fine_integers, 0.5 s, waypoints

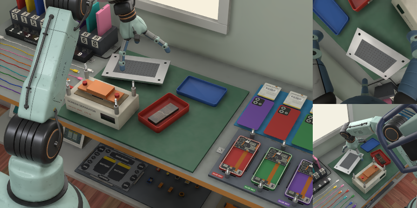R 555 44 141, 8 -28 -96, -26 92 -29, 142, tips 0 -96 138, 83 48 138, -83 48 137. Base. Camera -679 -787 1222, 63 40 -66, 52 -85 -2
55525,4373,14093,-4174,30335,-4504,14210,0,-9560,13794,8274,4826,13763,-8301,4801,13748,0,0,0

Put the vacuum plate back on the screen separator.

60219,4846,7041,-4721,29955,-5471,14210,0,-9529,13855,8289,4846,13743,-8313,4820,13730,0,-6,-2
